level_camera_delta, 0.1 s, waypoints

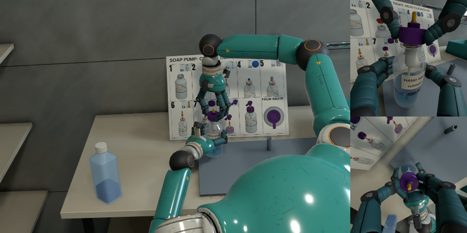R 63 806 1484, -1 100 1, 77 1 -64, 29, tips 0 -23 145, 12 23 146, -12 23 146. L 64 875 1490, 46 9 88, 88 0 -47, 48, tips 0 33 145, 12 -31 147, -12 -33 146. Base. Camera 1768, -4 48 88, 100 7 0

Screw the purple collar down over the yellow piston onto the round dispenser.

R503502500499601499485t500529487i500477492m500476491 L498500500499500500486t500476493i500521495m500518496 B500500500
